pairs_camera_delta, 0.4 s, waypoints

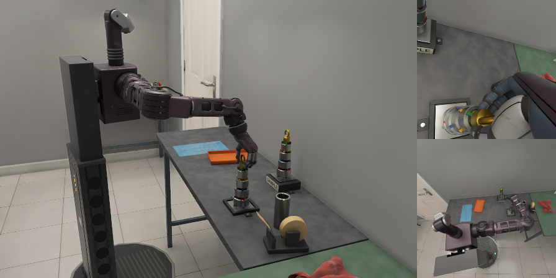R 122 82 1250, -26 87 43, 88 39 -26, 21, tips 11 22 104, 18 55 105, 3 56 105, -10 50 102, -23 52 92. Base. Camera 1478, 1 -94 -34

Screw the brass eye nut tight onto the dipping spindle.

position x=-1 y=+1 z=+1 rotation rx=+0.1 ry=+0.3 rz=+0.4 grip=+17 thumb thumb_x=+1 thumb_y=-8 thumb_z=+0 index index_x=+0 index_y=+9 index_z=+0 middle middle_x=+0 middle_y=+8 middle_z=+0 ring ring_x=+0 ring_y=+14 ring_z=+0 little little_x=+0 little_y=+14 little_z=+0 | base forward=+0 left=+0 turn_left=+0.0
